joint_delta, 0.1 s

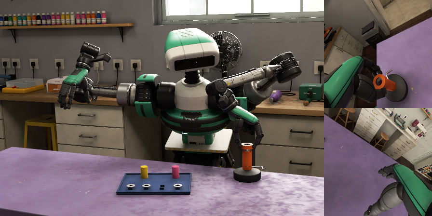R joints 130 87 -72 119 84 -101 45, 445 -365 1061, 0 0 -100, 96 -29 0, 96, tips 15 -12 123, 21 106 124, 4 106 125, -13 107 122, -28 104 102. L joints 150 40 -128 100 101 -112 146, 506 291 943, 0 0 -100, 22 -98 0, 33, tips 15 -21 124, 24 -69 125, 6 -70 126, -10 -43 56, -22 -42 51. Torso joints 127. Base. Camera 2161 484 1401, -94 -28 -19, -28 96 -3

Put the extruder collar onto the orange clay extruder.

R500499500499500500500500 L499501500502497503497485t501486497i499507498m500507498r500501500l501500500 B500500500
